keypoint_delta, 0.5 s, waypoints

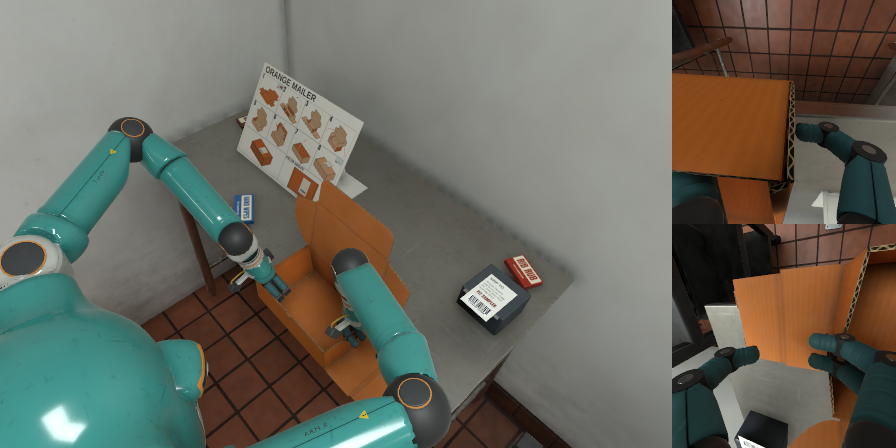R 87 900 448, 21 95 -23, -63 31 71, 48, tips 0 -33 130, 12 32 131, -12 32 131. L -138 960 650, 26 96 14, -65 6 76, 29, tips 0 20 127, 12 -27 130, -12 -25 129. Base. Camera 972, 1 74 67, 100 -2 0

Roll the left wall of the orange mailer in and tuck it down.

R481442524493511517484500513t500500500i500501500m500500500 L499498500508498493485502520t500491499i500510498m500510498
